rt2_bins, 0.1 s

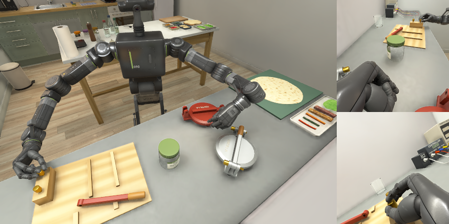R 657 -422 1031, 57 79 -22, 81 -48 34, 9, tips 15 34 124, 23 53 125, 6 62 125, -10 40 62, -21 40 56. L 530 292 1055, -38 -43 -82, -75 66 0, 0, tips 21 -44 80, 18 -48 125, 6 -44 74, -10 -40 66, -22 -38 60. Base. Camera 1010 30 1593, -73 10 -68, 14 99 -1

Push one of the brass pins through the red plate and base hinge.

0 128 128 128 128 128 128 255 128 128 128 128 128 128 128 128 128 128 128 126 128 128 128 128 128 128 128 128 128 255 128 128 128 128 128 128 128 128 128 128 128 128 128 128 128 128 128 128
